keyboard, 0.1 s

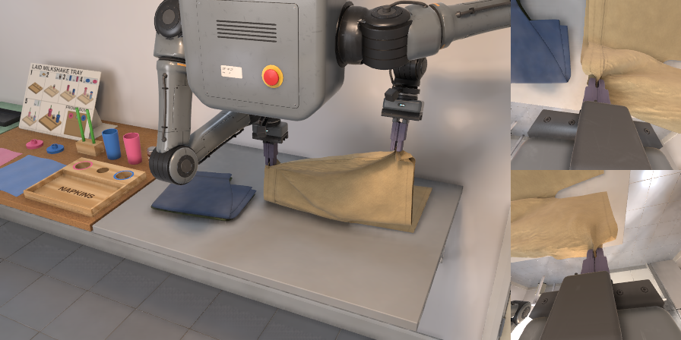R 342 589 1224, -14 95 -28, 89 0 -46, 5. L 16 702 1394, 0 100 0, 89 0 -46, 4. Base. Camera 887, -2 46 89, 100 4 0

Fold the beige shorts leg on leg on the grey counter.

R> d1 f4 w2 z2 L> d1 f3 w1 x4
